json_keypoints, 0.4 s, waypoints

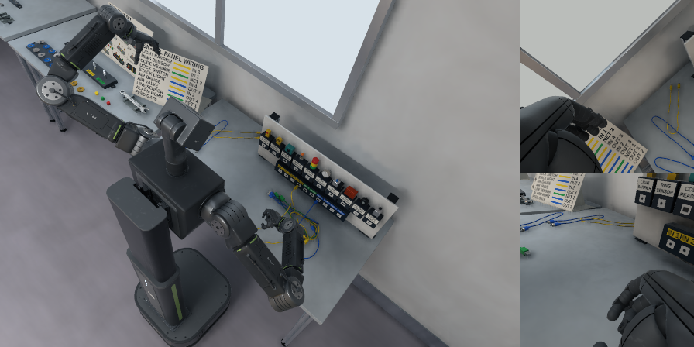R 324 -190 88, -35 47 -81, 80 60 0, 13, tips 14 21 91, 14 58 91, 5 36 62, -8 34 56, -18 33 50. L 289 444 588, 0 0 -100, -100 0 0, 81, tips 13 10 103, 18 -89 104, 3 -90 105, -11 -90 102, -24 -88 86. Base. Camera -333 -537 1390, 52 32 -79, 65 -75 13
{"right": {"points": [366.6, -245.7, 185.0, 310.8, -199.8, 87.7, 337.5, -179.6, 87.7], "thumb": [14.0, 20.9, 90.7], "index": [14.3, 57.6, 91.2], "middle": [5.3, 36.3, 62.3], "ring": [-8.0, 33.7, 55.9], "little": [-18.1, 32.8, 49.9]}, "left": {"points": [288.9, 443.9, 707.5, 238.4, 443.8, 587.6, 339.0, 443.8, 587.5], "thumb": [12.6, 10.4, 103.3], "index": [17.7, -89.0, 104.2], "middle": [3.3, -89.5, 105.2], "ring": [-10.5, -90.1, 102.1], "little": [-23.7, -87.9, 85.7]}, "base": [0.0, 0.0, 0.000]}

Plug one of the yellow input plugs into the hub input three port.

{"right": {"points": [374.4, -204.7, 138.5, 305.7, -181.7, 41.3, 323.7, -153.1, 41.3], "thumb": [14.7, 20.7, 90.0], "index": [14.3, 57.8, 91.2], "middle": [5.4, 36.3, 62.4], "ring": [-8.1, 33.7, 56.0], "little": [-17.9, 32.8, 49.9]}, "left": {"points": [289.1, 444.1, 707.3, 238.6, 444.0, 587.4, 339.2, 444.0, 587.3]}}
